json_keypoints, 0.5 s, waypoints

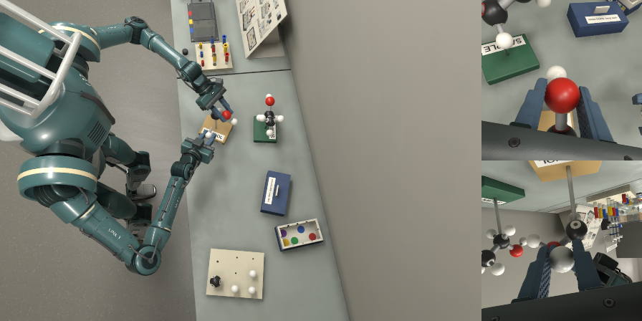R 456 19 161, 50 78 -38, -86 51 -8, 25. L 529 95 167, 55 -54 -64, -70 -72 0, 34. Base. Camera 430 -539 1292, 11 36 -93, 99 -13 6
{"right": {"points": [396.0, -73.9, 207.0, 475.3, 7.7, 162.9, 436.5, 30.9, 159.3]}, "left": {"points": [462.9, 159.7, 243.9, 510.1, 75.9, 167.2, 548.1, 115.0, 167.2]}, "base": [0.0, 0.0, 0.000]}

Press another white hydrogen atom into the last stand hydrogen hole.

{"right": {"points": [384.9, -65.0, 202.2, 460.0, 23.0, 163.4, 421.7, 44.7, 163.5]}, "left": {"points": [462.1, 160.2, 244.8, 521.2, 88.5, 168.2, 535.1, 102.9, 168.1]}}
